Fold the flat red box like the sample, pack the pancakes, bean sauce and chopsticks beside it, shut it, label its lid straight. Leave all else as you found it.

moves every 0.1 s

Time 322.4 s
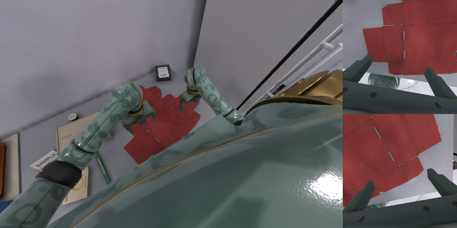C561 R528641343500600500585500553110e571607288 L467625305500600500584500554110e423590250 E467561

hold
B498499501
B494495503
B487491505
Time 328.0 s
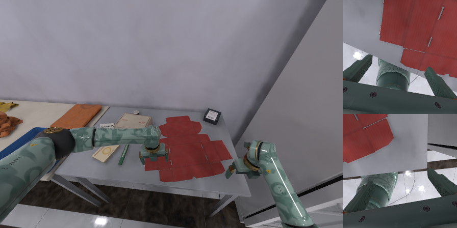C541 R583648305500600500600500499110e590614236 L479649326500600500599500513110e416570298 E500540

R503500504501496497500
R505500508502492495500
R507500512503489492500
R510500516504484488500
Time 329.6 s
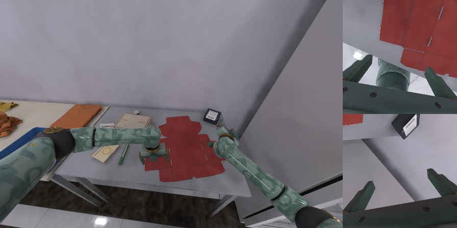C541 R582622364545527585425460552110e596606256 L479649326500600500599500513110e416570298 E500540

R436478532501452435500e513483517
R429490520502453432500e514482517
R426506506503453430500e513482515
R430521494504454431500e513482514
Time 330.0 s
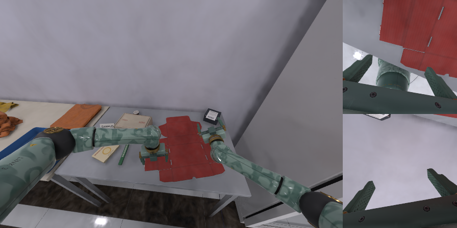C541 R557619372500505600408540498110e601599263 L479649326500600500599500513110e416570298 E500540

R439531484506455435500
R453534479506457444500
R465531478504460454500e510482511
R477526479501463462500e508484510
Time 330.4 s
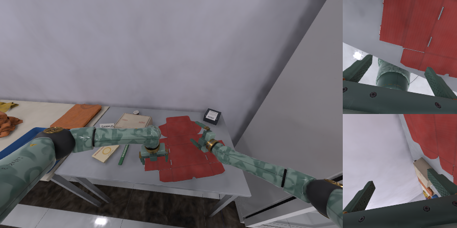C541 R536632365450520584481592467110e605592268 L479649326500600500599500513110e416570298 E500540

R487524479499466466500
R498523478498469469500e507484510
R507523478497471470500e506487507
R516523478496473471500e505487507
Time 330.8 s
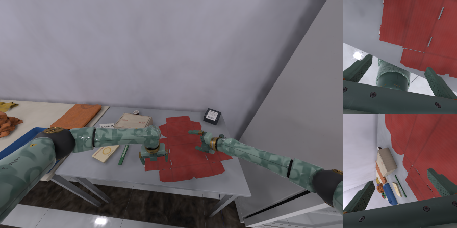C541 R534643356434550556539586469110e609585272 L479649326500600500599500513110e416570298 E500540

R523521480495475471500e504486508
R530518482495478473500e504486508
R535515483494480474500e504487507
R538511485494482475500e503488506
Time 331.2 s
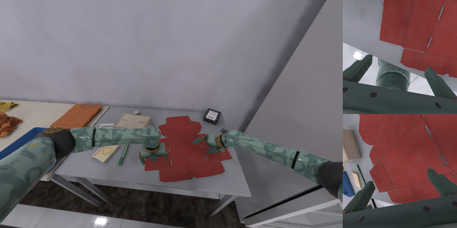C541 R546651348446578530578561483110e611579275 L479649326500600500599500513110e416570298 E500540

R540507487494484476500e503488506
R542503489494485477500e503489506
R541501491494487479500e502490505
R540498492494489481500e502490504
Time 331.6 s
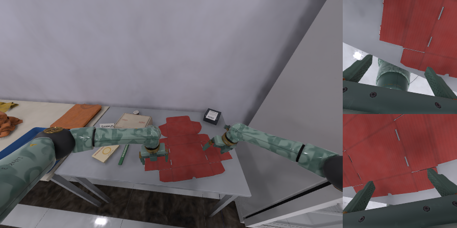C541 R565653343472595512596528500110e612575277 L479649326500600500599500513110e416570298 E500540

R537496494495491483500e501492504
R533495495495492484500e501493503
R528494496496493487500e501494503
R523494497496495489500e501495502
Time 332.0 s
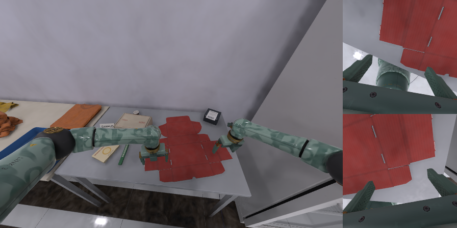C541 R578651341490599504599509509110e613572278 L479649326500600500599500513110e416570298 E500540

R519494498497496491500
R513495498498497494500
R508497498499498496500
hold
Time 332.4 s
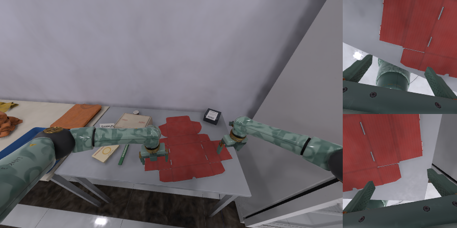C541 R584649340500600500599500514110e613570278 L479649326500600500599500513110e416570298 E500540

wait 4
R500499500 L500499499
hold
Re501503499 Le498501501
hold
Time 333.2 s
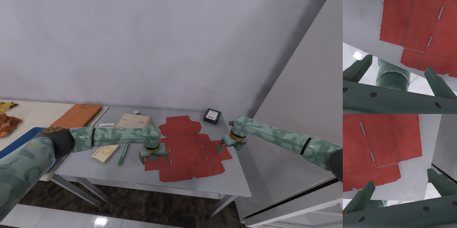C541 R584648340500600500599500514110e613570278 L479648325500600500599500513110e416569298 E500540

Re503505500 Le497503502
Re504505500 Le497504503
R500499499e505506500 Le496506503
Re505506500 L500498500e496505504
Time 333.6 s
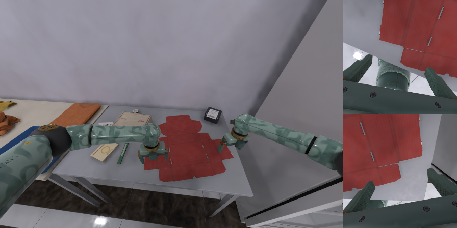C541 R584643339500600500599500514110e615568277 L479644324500600500599500513110e415567298 E500540

Re505507500 Le496505504
Re505508500 Le496506504
Re505509501 Le496506505
Re506510501 Le496507506
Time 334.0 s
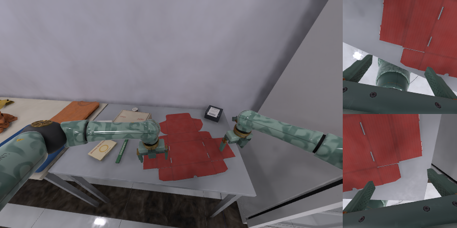C541 R584637337500600500599500514110e617564276 L479637323500600500599500513110e413563299 E500540

Re506511501 L500499500e496508506
Re506511501 Le496508506
R501499500e506511501 L500499500e496508506
Re506511501 Le496508506
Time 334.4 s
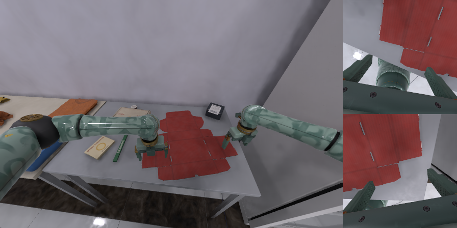C541 R584629335500600500599500514110e620561274 L479629321500600500599500513110e411559299 E500540

Re505511502 Le496508506
Re505512502 Le497507506
Re505512502 Le497507506
Re505512502 Le497507506
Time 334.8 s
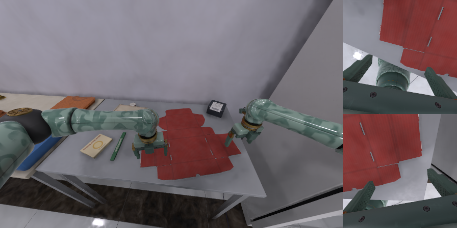C541 R584619332500600501599500514110e622556271 L479619318500600500599500513110e410552299 E500540

Re505511502 Le497507506
Re504512503 Le497507506
Re504512503 Le497507506
Re504512503 L500500500500499500500e498507506
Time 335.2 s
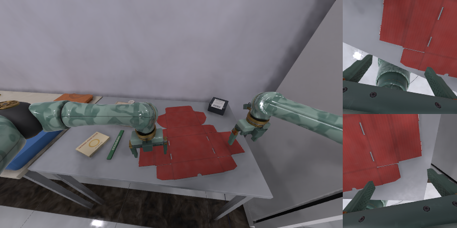C541 R584610329500600500599500514110e624553269 L479610315500600500599500513110e409546298 E500540

Re504512503 Le498507506
Re504512503 Le498507506
Re504512503 Le498507506
Re503512504 Le498506506
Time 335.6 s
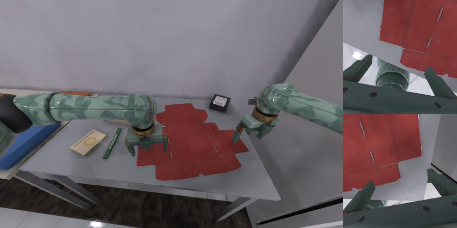C541 R584602326500600501599500514110e626550267 L479602311500600500599500514110e408542298 E500540

Re503512504 L499500500e499506506
R501500500e503512504 Le499507506
Re503513504 Le499507506
Re503513505 Le499507506
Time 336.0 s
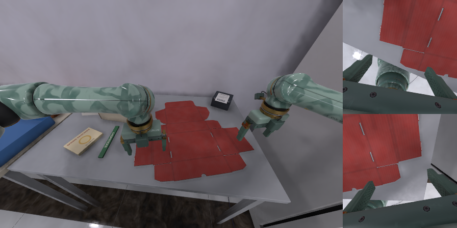C541 R584592321500600501599500514110e627545264 L479592307500600500599500514110e407534295 E500540

Re502513505 Le500507506
R500500499e502511504 Le500506505
Re501508504 L500500500e500504504
Re501507504 Le500504504
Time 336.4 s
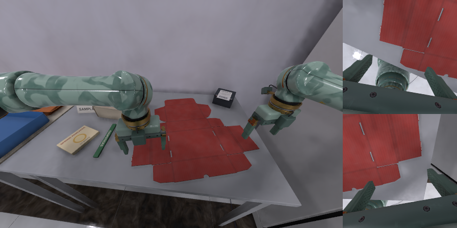C541 R584585317500600501599500514110e628542261 L479585303500600500599500514110e407529294 E500540

hold
R500501500e500506503 Le500503502
Re500506503 L500500499e500503502
R500502499499501500500 L500502499
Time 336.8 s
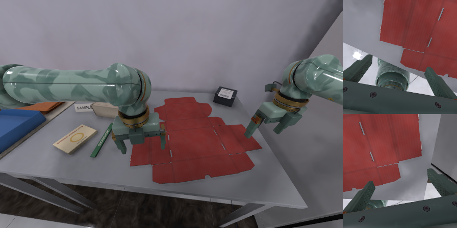C541 R584581315500600500599500514110e628540261 L479581301500600500599500514110e407526293 E500540

hold
hold
hold
hold
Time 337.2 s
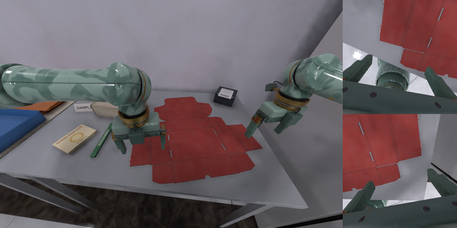C541 R584581315500600500599500513110e628541261 L479581301500600500599500514110e407526293 E500540

R500500500
hold
hold
R503518493500500500460 L500518493500500500460
R506535486501500500460 L499535487500501500460
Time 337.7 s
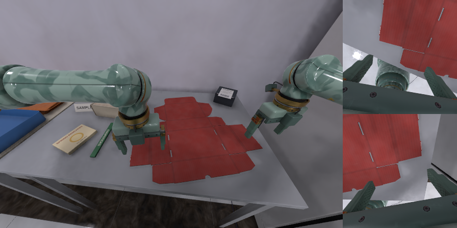C541 R584584315500600500599500513106e629542260 L479584300500600500599500514093e407528293 E500540

R506542484501501500460 L500541485500501500460
R504538486500501500460 L500538487501500500460e499529504
R503536489500500500460 L501536489501500499460
R501532491500500500464 L501532492500500499471
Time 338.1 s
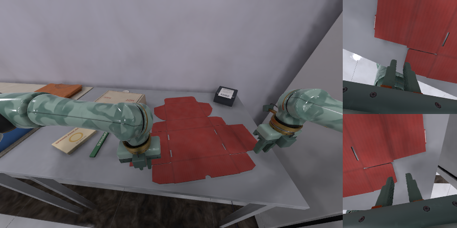C541 R586600308500600500599500512026e632547253 L479600294500600501599500513013e406539294 E500540

R501519494 L501518494500500500500
L500506497
hold
hold
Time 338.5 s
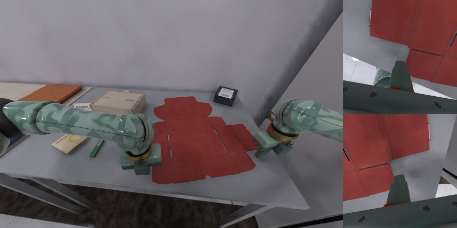C541 R587605307500600500599500512000e632549251 L479605293500600501599500513000e407542295 E500540

R499506500 L500506500
R499512500 L500513500
R499516500 L500516500
R499514499 L500514499
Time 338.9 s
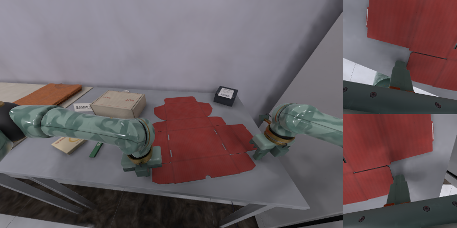C541 R586608307500600500599500512000e632550252 L479608294500600501599500513000e407546294 E500540

R500509499 L501508499
hold
hold
R499503499 L504503500
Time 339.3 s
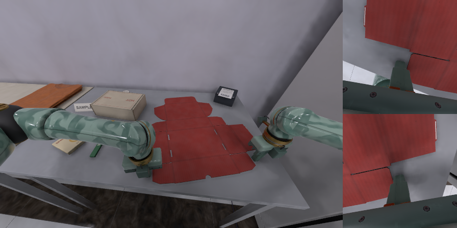C541 R586611307500600500599499512000e632551252 L479611294500600501599500513000e407547295 E500540

R497502499 L507502500
R495502499 L510502501
R494502499 L510502501
L507500501
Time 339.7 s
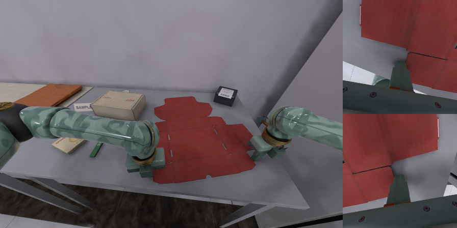C541 R586611307501600500599499512000e632551253 L481611294499600500599501513000e410547296 E500540

L505498501
L505494501500500498500
L505491501500500496500
L505489500501500493500
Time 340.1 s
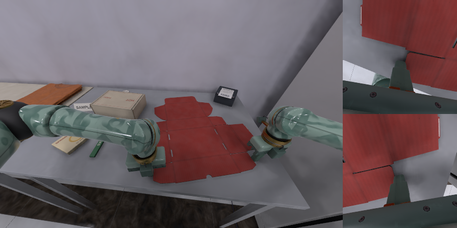C541 R586611307502600500599498512000e632551253 L482609294500600500599500513000e410545296 E500540

L506488501502500490500
L507488501502500487500e479511489
L509487501502500485500
L512487502502500484500
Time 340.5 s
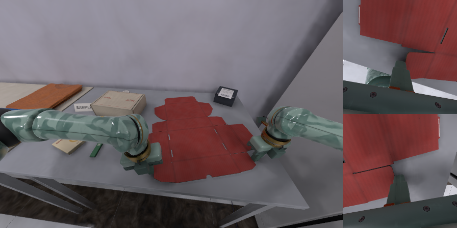C541 R586611307502600500599498512000e632551253 L483605294513599502598487513000e402548292 E500540

L516488502502500483500
L520490503502500484500
L525492503501500486500
L528492504501500491500
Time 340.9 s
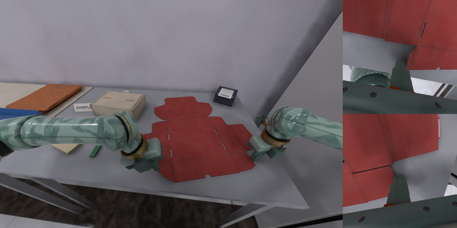C541 R585611307501600500599499512000e631551253 L490600295536593505592464512000e398553289 E500540

L531493504501500495500
L535497505500500499500
L536502505500500503500
L533509504499500507500
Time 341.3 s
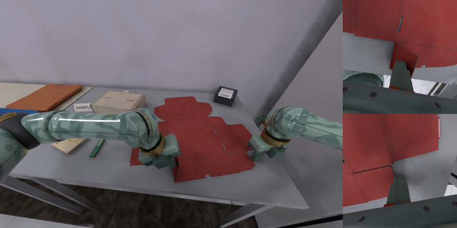C541 R585611307501600500599499512000e632551253 L504599297538593505592462512000e411553296 E500540

L528515503499500510500
L520519503499500512500
L512520502499500513500
R496502499 L506518501499500512500
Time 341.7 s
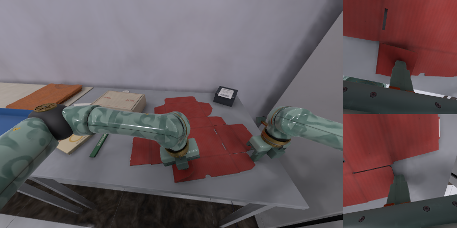C541 R585611307501600500599499512000e631551253 L513605298524597503596476513000e429550301 E500540

R494502499 L502514500499500509500e520502502
R492502499 L500508500499500505500
R491501499
R491500498
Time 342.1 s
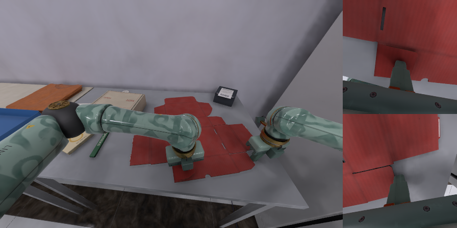C541 R585611307502600501599497512000e631551254 L514608298512599502598488513000e435549301 E500540

R491498498
R492494499499500504500 L500507500
R492491499499500505500
R492489499499500508500
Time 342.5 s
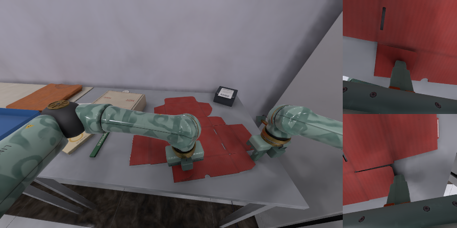C541 R584609307501600500599499512000e631551253 L514608298512599502598488513000e435549301 E500540

R491489499499500511500
R491488499499500513500
R489488499498499515500
R485489498497499517500
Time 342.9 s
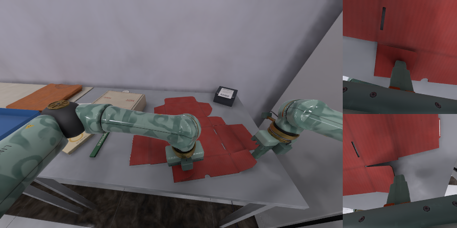C541 R583604307486599499598514512000e633549250 L514608298512599502598488513000e435549301 E500540

R481489498497500518500
R477490497497500517500
R472493496498500515500
R472493497499500510500
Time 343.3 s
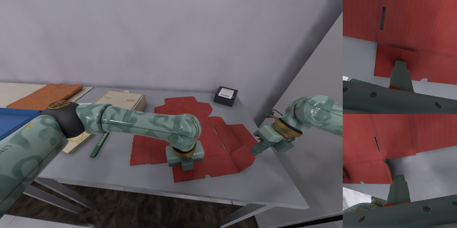C541 R575600306464593496593536511000e634549248 L514608298512599502598488513000e435549301 E500540

R469493495
R465497495500500500500
R464502495500500497500
R467509496501500493500
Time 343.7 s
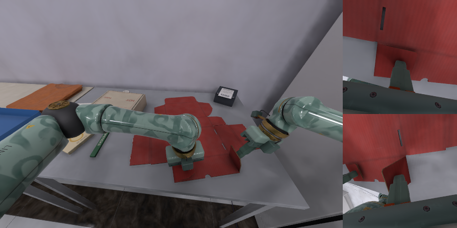C541 R561599304463593496592537511000e631551255 L514608298512599502598488513000e435549301 E500540

R472515497502500490500
R480519498502500488500
R488521499502500487500
R494519499501500488500
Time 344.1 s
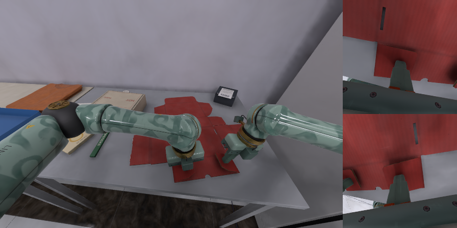C541 R552606303480598498597521512000e624554266 L514608298512599502598488513000e435549301 E500540

R498513500501500492500 L500504500500500499500
R502494500500500501500 L498492500501500494500
R506477501499500509500 L495477499501500489500
R511467502499500510500 L489466498501500490500
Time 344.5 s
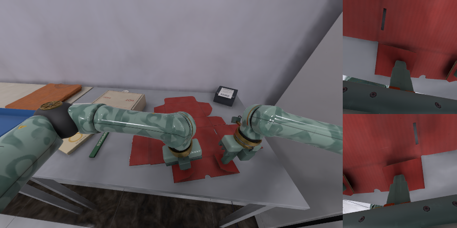C541 R552604303480598498597520511000e624553266 L513604298520598503597480513000e429549300 E500540

R515466501499500506500 L485466497501500494500
R513468501499500503500 L487468498501500497500
R509471501 L491471499
R504482501 L495482499
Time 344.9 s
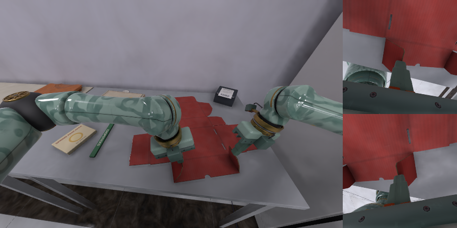C541 R557592303474597497596526511000e628547261 L508592297526596504596474513000e421541299 E500540

R501494500
R500500500
hold
hold
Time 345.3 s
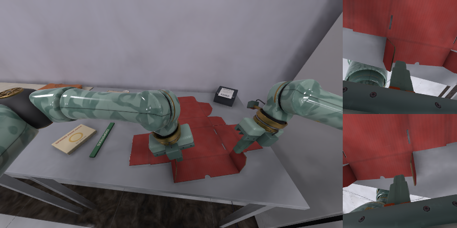C541 R558589303474597497596526511000e628546261 L507589297526596504596474513000e421540299 E500540

R500500499
hold
R503500507501500498500 L495500505499500502500
R511499525501500494500 L482499520499500506500e492499498
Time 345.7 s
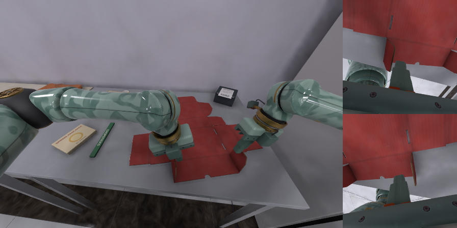C541 R558589305475597497596525511000e627546262 L507589298525597504596475513000e421539299 E500540

R518499541501500490500 L470499534499500509500
R521499547502500489500 L465500540498500511500
R521499548502500489500 L465499540498500511500
R521499548502501489500 L467499539499500510500
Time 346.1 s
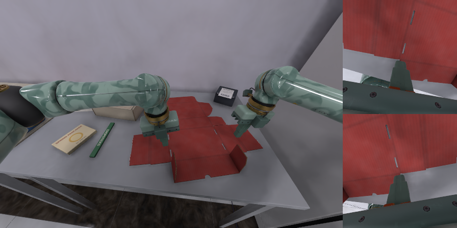C541 R565589320487599498598513512000e621545271 L495589311513599501598487513000e417537298 E500540

R520502548502500490500 L468502540500500509500
R517504548502500493500 L470505542500500507500
R516507548501500495500 L472507542500500505500
R514510548 L474510542
